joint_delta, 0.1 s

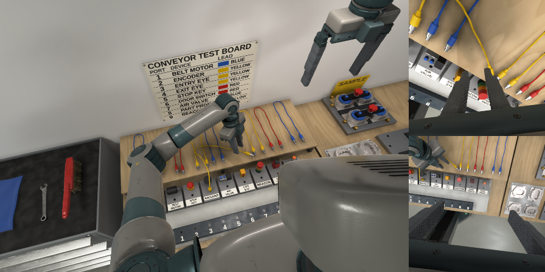R joints 108 52 -67 119 -60 115 -103, 444 -277 1448, 0 0 -100, 0 -100 0, 128. L joints 57 9 -72 88 70 -93 118, 526 -81 1012, -18 -17 -97, 70 -71 -1, 30. Torso joints 937. Base. Camera 78 122 1861, 54 -7 -84, -23 -97 -6

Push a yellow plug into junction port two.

R501500500499501500500500 L475489536455507534516500 B500500500
